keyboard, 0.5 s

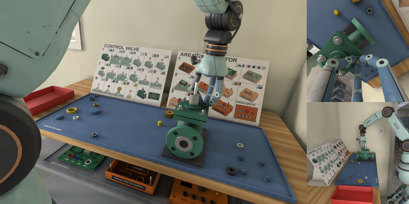R 187 216 518, -1 100 0, 100 1 -5, 13, tips 0 -14 146, 12 7 146, -14 8 146. Base. Camera 1238, 3 41 91, 100 -6 0

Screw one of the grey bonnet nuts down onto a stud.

> e24 x13 thumb 0 1 0 index -2 -1 0 middle 1 -1 -1
